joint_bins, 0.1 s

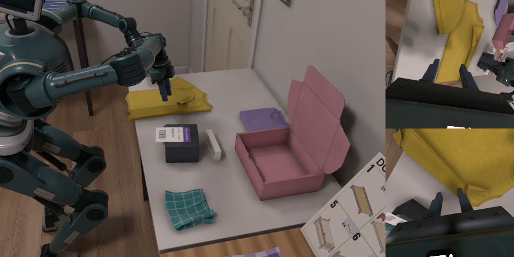R joints 108 15 -107 90 -84 84 -79, 489 -49 80, 16 -15 -98, 48 88 -5, 36. L joints 84 70 -87 120 100 -47 58, 445 165 78, 30 -62 -73, 11 -73 67, 50. Torso joints 256. Base. Camera 294 -1206 830, 20 76 -61, 97 -23 3

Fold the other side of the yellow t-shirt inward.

124 123 128 112 128 128 127 84 125 134 128 136 128 129 125 120 128 128 128 128
